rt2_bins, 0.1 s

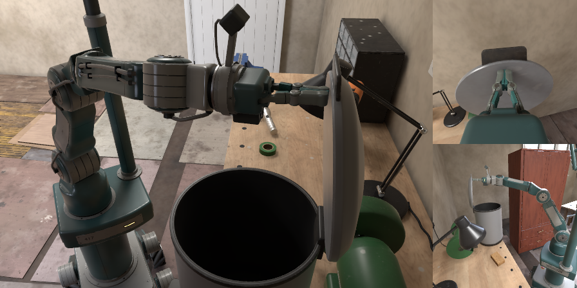R 657 314 1459, 70 71 6, 71 -71 0, 0. Base. Camera 935 49 1660, -73 34 -60, 43 90 -2

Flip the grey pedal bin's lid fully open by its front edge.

0 133 134 128 131 125 127 255 128 128 128
